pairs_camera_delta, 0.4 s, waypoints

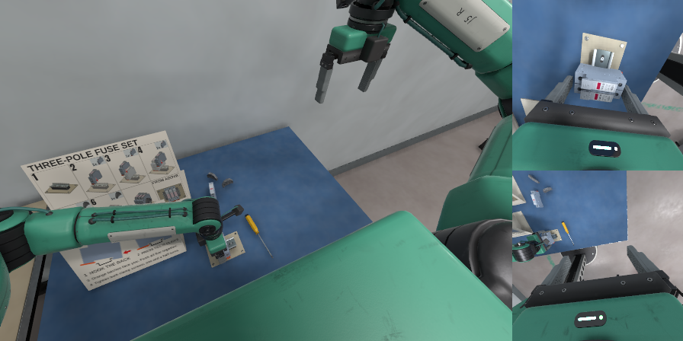R 193 -178 450, 0 64 77, 92 -31 26, 110. L -128 247 665, -1 65 76, 42 69 -59, 93. Base. Camera 723, 0 -64 -77

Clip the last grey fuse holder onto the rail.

R: position x=+0 y=+0 z=+0 rotation rx=+0.0 ry=+0.0 rz=+0.0 | L: position x=+0 y=-26 z=-25 rotation rx=+0.0 ry=-0.5 rz=-0.5 | base forward=+0 left=+0 turn_left=+0.0
